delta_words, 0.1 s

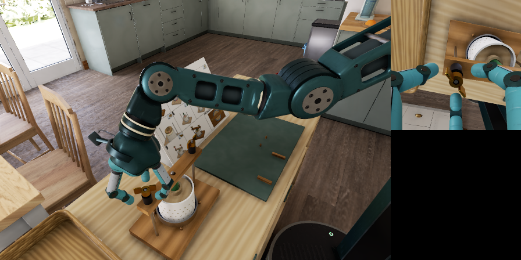R -121 398 306, -1 100 1, 78 0 63, 53, tips 0 -36 152, 30 17 152, -30 17 152. Base. Camera 626, -2 61 79, 100 3 0

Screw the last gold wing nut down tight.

R right 1 away 2 tipnear 1 tipleft 1 open 1t500500500i501500500m500501500 B500500500
